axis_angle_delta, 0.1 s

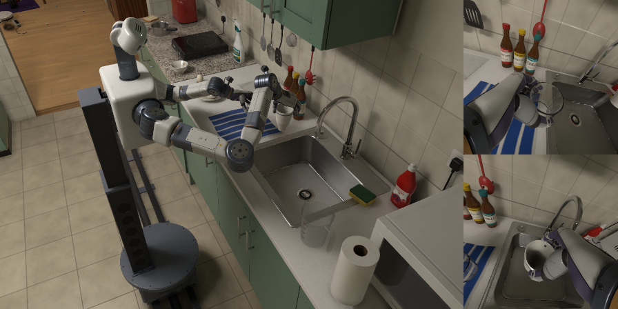R 630 -221 1200, 8 30 -95, 96 -26 0, 69, tips 15 7 125, 20 93 127, 4 89 125, -12 88 122, -27 89 109. L 605 -3 1078, 27 -74 -62, -94 -34 -1, 69, tips 14 -3 125, 21 -87 126, 4 -87 125, -13 -82 121, -27 -88 110. Base. Camera -125 -1367 2106, 31 70 -65, 91 -42 -2

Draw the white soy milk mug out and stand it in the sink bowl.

right position: 0.2 0.1 -0.7; rotation: 0.00 0.00 -1.00 0.5; gripper: 5.3; thumb: 0.0 2.4 -0.2; index: 0.0 -0.8 0.1; middle: 0.1 -1.6 -0.2; ring: 0.0 0.0 0.0; little: 0.0 0.0 0.0
left position: -0.1 0.1 0.1; gripper: 5.4; thumb: 0.1 -3.2 -0.3; index: 0.0 1.8 -0.1; middle: 0.0 1.1 -0.1; ring: 0.0 0.4 0.0; little: 0.0 -0.1 0.0
base: 0.0 0.0 0.0
